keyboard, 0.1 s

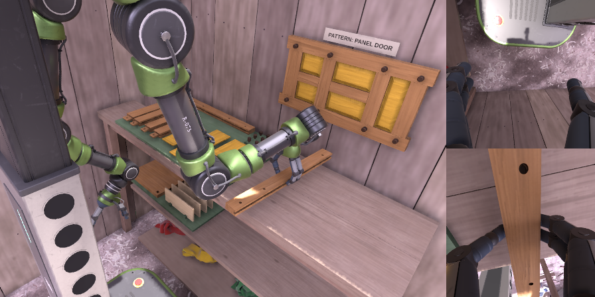R 238 643 836, 6 100 -6, 65 -8 -76, 35, tips 0 -25 144, 12 27 146, -12 27 146. L -415 956 903, -12 98 -12, -69 -17 -70, 126, tips 0 75 145, 12 -74 147, -12 -74 147. Base. Camera 1574, 3 54 84, 100 -5 0

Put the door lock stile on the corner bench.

R> d2 r1 s2 i5 e4 j3 x15
